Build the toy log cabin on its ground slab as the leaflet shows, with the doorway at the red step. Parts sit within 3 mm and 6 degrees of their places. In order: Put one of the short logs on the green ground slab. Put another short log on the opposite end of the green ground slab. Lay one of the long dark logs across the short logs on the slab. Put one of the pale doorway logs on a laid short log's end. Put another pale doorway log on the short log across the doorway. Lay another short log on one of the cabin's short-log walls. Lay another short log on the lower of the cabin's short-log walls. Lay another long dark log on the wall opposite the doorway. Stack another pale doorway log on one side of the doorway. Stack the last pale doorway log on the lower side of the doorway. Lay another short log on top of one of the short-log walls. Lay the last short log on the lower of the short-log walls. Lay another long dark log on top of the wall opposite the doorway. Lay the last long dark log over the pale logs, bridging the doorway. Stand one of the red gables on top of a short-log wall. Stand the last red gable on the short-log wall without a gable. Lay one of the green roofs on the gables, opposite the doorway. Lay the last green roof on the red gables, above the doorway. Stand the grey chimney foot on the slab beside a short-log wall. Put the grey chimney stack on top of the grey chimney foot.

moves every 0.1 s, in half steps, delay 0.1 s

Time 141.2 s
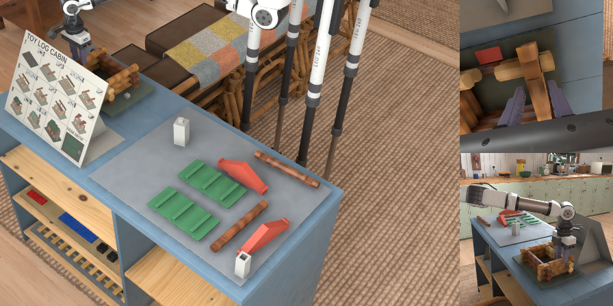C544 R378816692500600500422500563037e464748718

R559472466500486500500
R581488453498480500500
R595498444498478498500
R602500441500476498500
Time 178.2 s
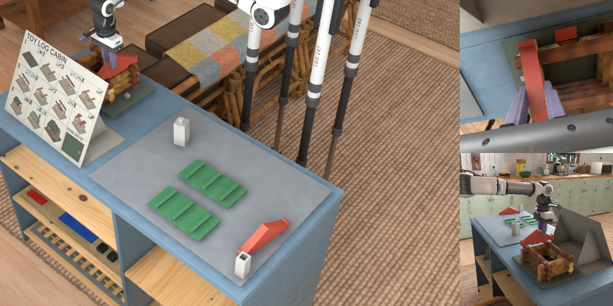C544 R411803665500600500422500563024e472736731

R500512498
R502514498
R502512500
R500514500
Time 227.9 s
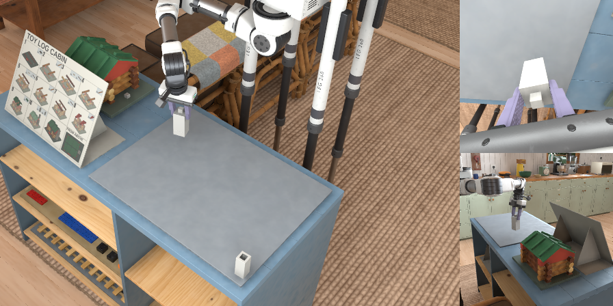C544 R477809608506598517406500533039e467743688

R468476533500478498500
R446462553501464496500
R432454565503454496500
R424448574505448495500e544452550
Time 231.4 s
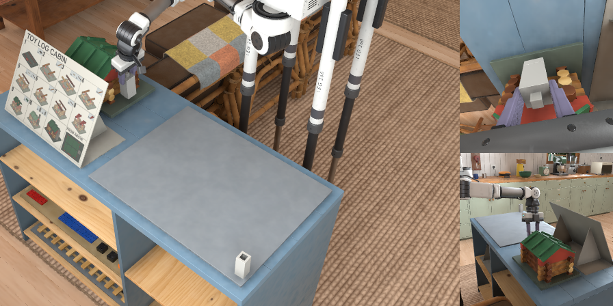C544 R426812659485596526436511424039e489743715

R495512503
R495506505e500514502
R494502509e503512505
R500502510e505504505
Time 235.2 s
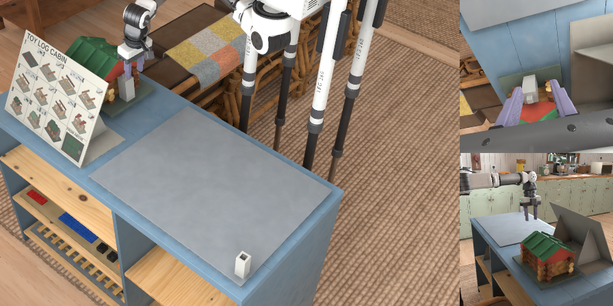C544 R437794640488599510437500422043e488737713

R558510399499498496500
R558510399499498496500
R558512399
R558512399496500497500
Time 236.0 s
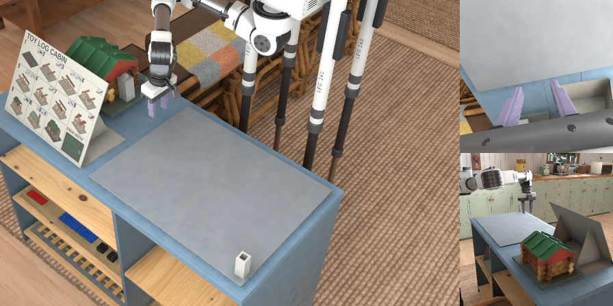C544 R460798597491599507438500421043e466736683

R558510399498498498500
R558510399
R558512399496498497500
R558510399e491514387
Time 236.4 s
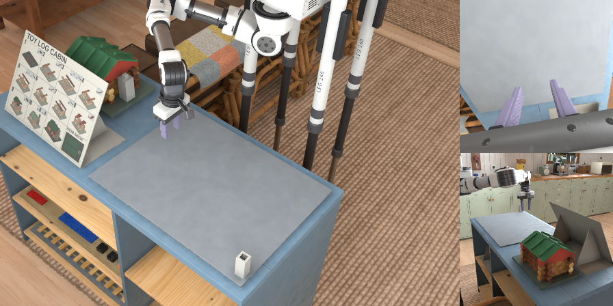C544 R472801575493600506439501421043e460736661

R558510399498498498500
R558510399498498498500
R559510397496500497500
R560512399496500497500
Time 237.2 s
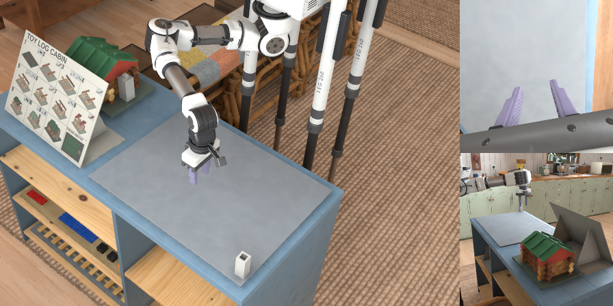C544 R496805533496600504440501420043e464741614

R558510399
R556512398
R556512398498498498500
R558510399496498497500
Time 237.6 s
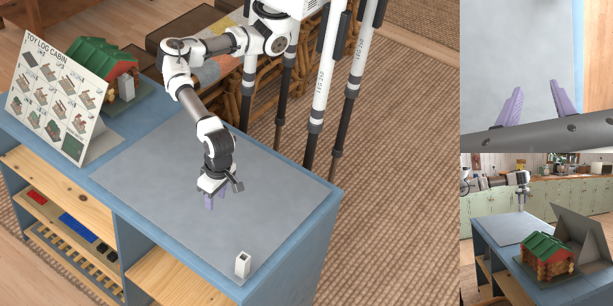C544 R508807511497600503440501420043e475744594

R558510399
R556512398496500499500
R554512402
R543510418498498498500
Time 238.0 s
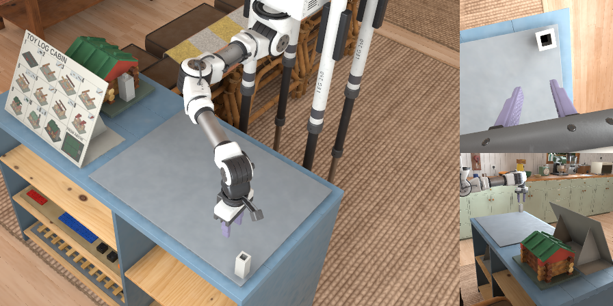C544 R520809490499600501441501419043e492748576

R531506440
R514502468496500499500
hold
hold
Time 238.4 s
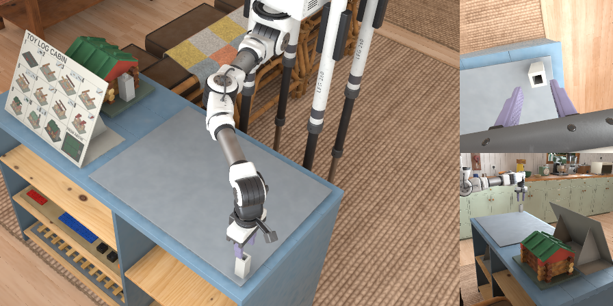C544 R527810477500600501441501419043e508751566

R498500500
R500504500
R500518500
R500534502
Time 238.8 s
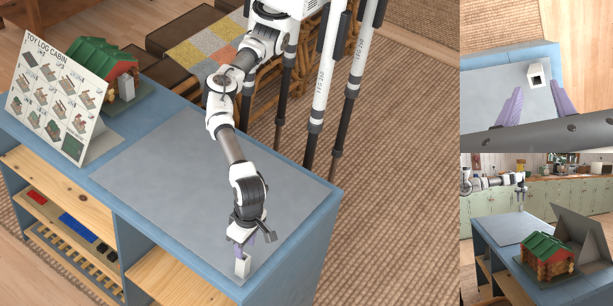C544 R527811477500600500441500419043e508751566

R500550502
R500554500
R500546500
R500532500
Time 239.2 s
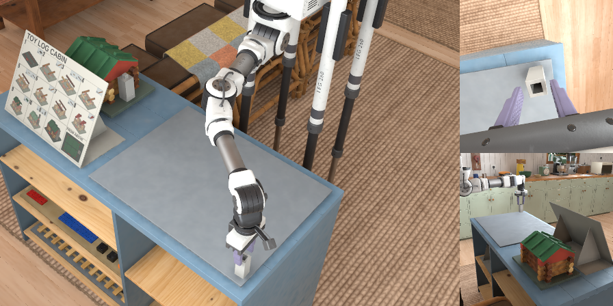C544 R527819477500600500441500419043e508755566

R500516500
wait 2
R500500500500500500460
R500500500500500500460
R500500500500500500460
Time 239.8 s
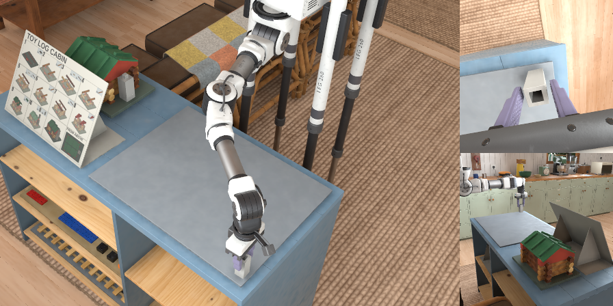C544 R527824477500600500441500419043e508757566

hold
R500500500500500500465
hold
R500498500
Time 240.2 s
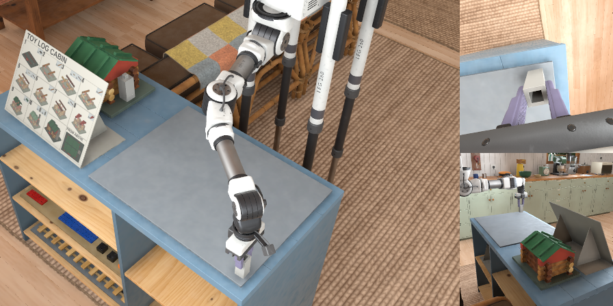C544 R527824477500600500441500419030e508757566

R500488500
R500474500
R500458500
R498450500
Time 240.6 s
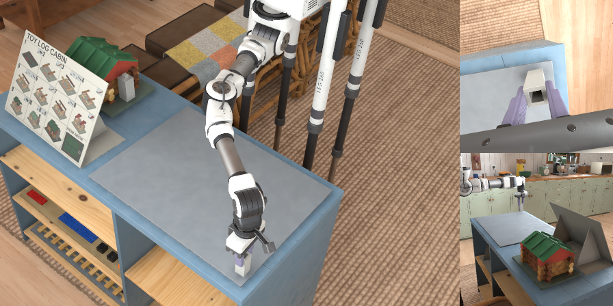C544 R527820477500600500441500419030e508756566

R498456500
R500472500
R500486500
hold
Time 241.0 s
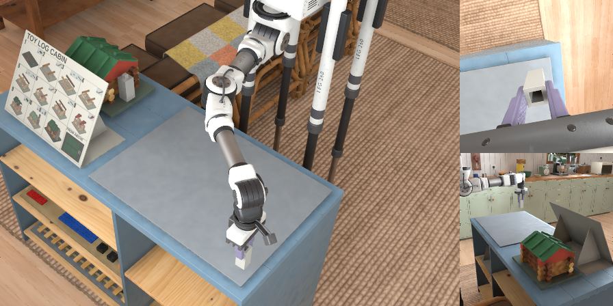C544 R527813477500600500441500419030e507752566

R500500500
hold
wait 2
R489496518502500500500
R474490542
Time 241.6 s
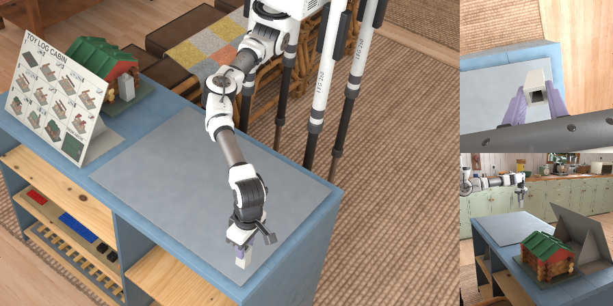C544 R527812478500600500441500419030e507752566

R455484569502500500500
R446482588504502501500
R442480597506502501500
R444478602506502499500
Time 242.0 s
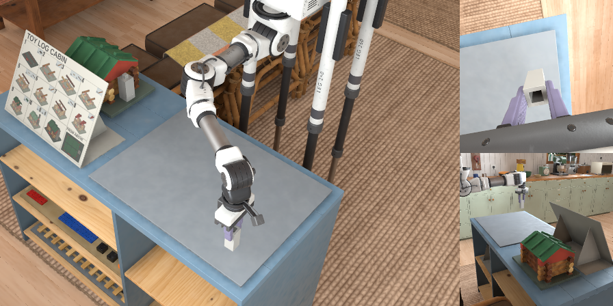C544 R517810492499600501441501420030e492748576

R443480604506500499500
R443480604506500499500
R445480604506502501500
R445478604506502501500e441486591
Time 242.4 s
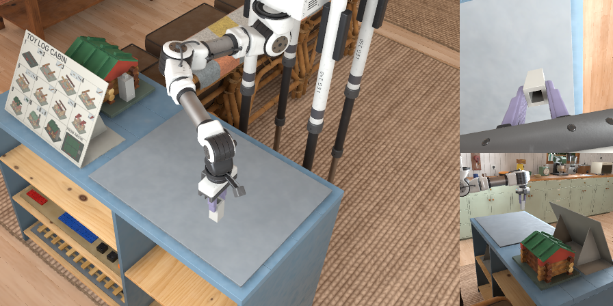C544 R506806514499600505440503420030e476744593

R445478604
R445480604506502499500
R447480604
R447480604506502501500
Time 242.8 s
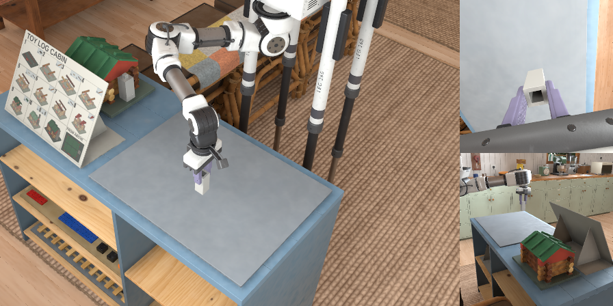C544 R495802535499600508439506421030e465741613

R447480606506500501500
R447480606506500501500
R447480604506502501500
R447480604
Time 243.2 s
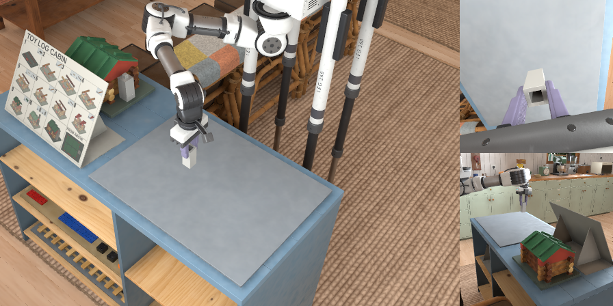C544 R485798557498599511439507421030e459737634

R447480604506502499500
R447480604
R445480604506502501500
R445480604
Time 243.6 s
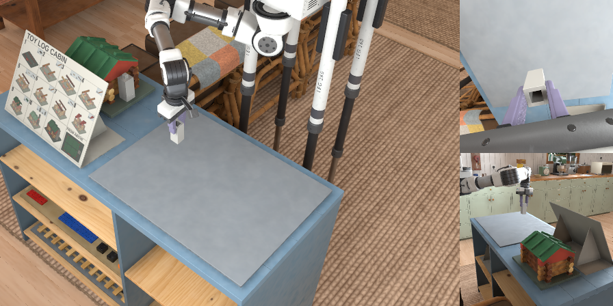C544 R474794579498599514438510422030e460735657

R446480602506502501500
R444480602
R442480601506502501500
R442480601e550468588
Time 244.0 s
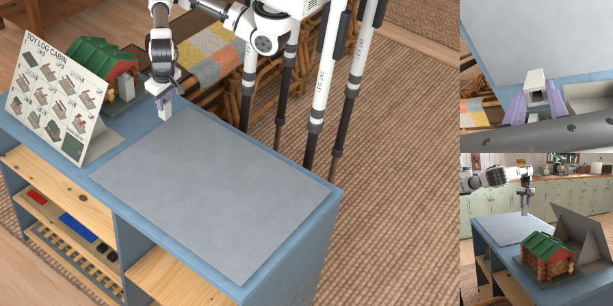C544 R463790601498599517437512424030e465733679

R440480599506500501500e552462576
R440480599506502501500e549478569
R438482597e544496563
R436480596504502501500
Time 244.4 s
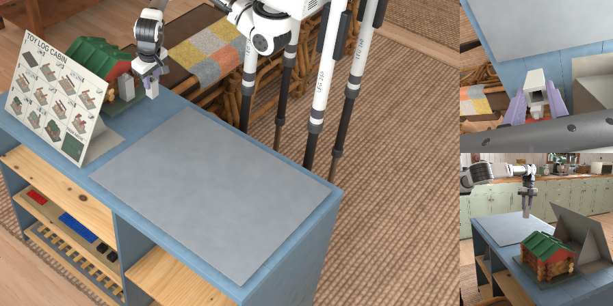C544 R451786622498598521436515425030e475728695

R432480596506500501500
R433480594506500501500
R431482593506502501500
R430482589
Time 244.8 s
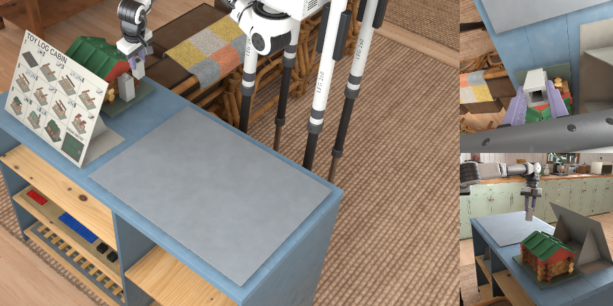C544 R438782642498597524435517426030e483728705

R438488578504502501500
R449502562
R467534539504500503500
R483562517
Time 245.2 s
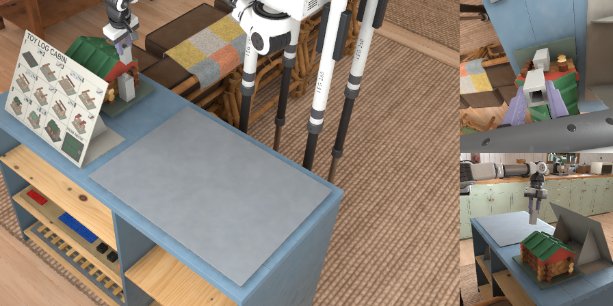C544 R426780657498597526434519427030e487729709

R495570505
R498558500
R500534500
R500512498
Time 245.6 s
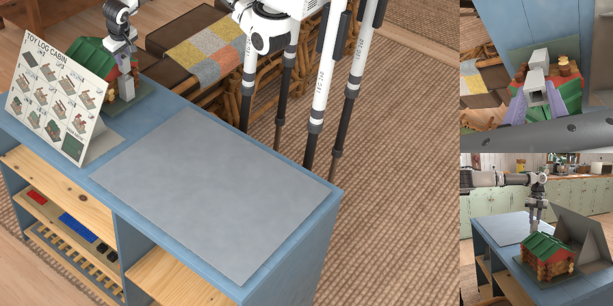C544 R425793659498596527435519427030e486735711

hold
hold
R500506500
R498512500
R498514500
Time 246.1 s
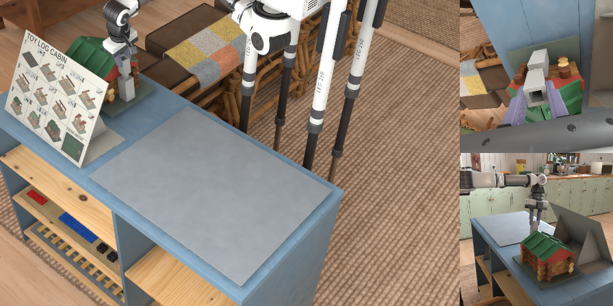C544 R425795659497596527435519427030e486736711

R498510502
R498506510
R499502516498500500500
R500502514494500499500
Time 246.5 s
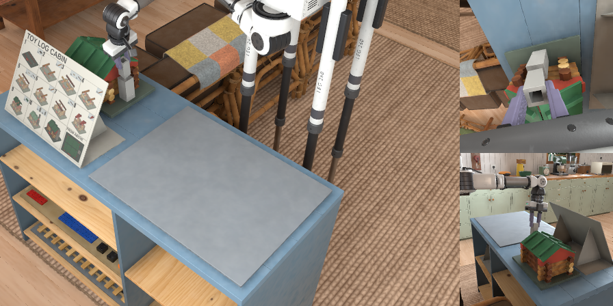C544 R424796659497596527435519427030e486737711

R498504510488498498500
R499504508478498498500
R499504508468498496500
R499506508468498496500
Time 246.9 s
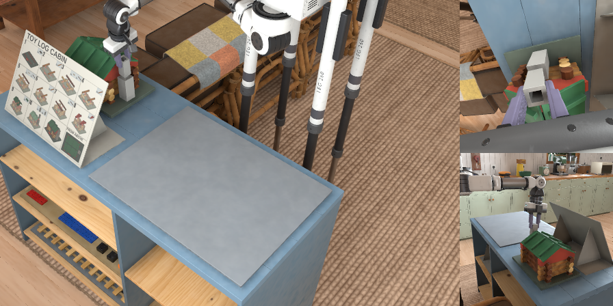C544 R424797662498598519435513425030e489739715

R499508508474498497500
R500506502486500500500
hold
hold
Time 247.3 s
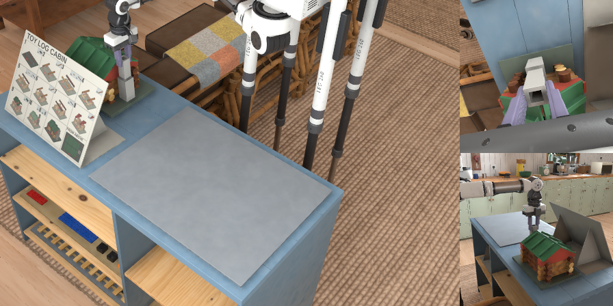C544 R424799663500600500436500423030e494746720

R500500500
hold
R500504500
R500506500
R500508500
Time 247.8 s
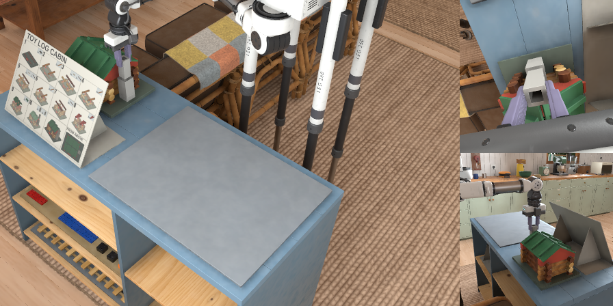C544 R424799663500600501436500423030e494746720

R500508500498500500512
hold
hold
hold
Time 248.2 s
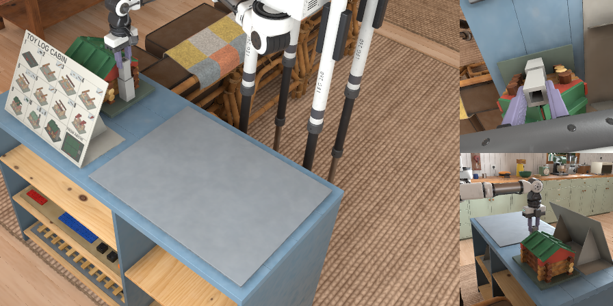C544 R424800663500600500436500423033e495747720

R500496500
R500480500
R502458502
R506436509
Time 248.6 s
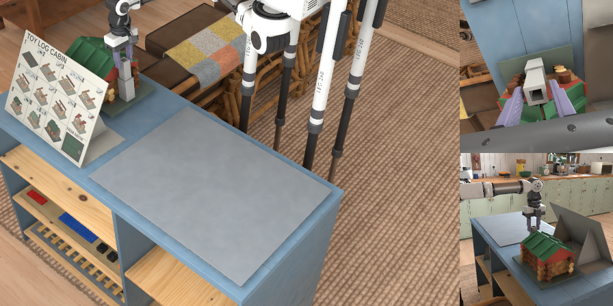C544 R424799663500600500436500423042e495746720

R513428517
R510448514e509494506
Re496524501
R500500500e486546498
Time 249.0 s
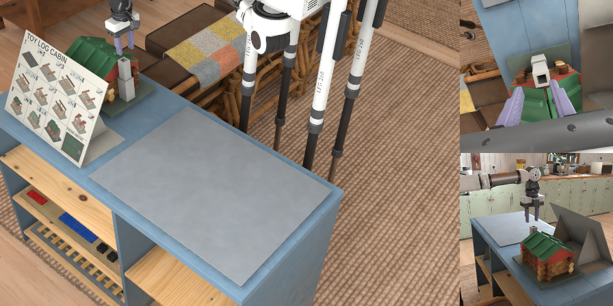C544 R426786665499600500436499423042e497741721

R508490510502500498538e499532504
R529462533e527502519
R538444549e542482526
R535448545
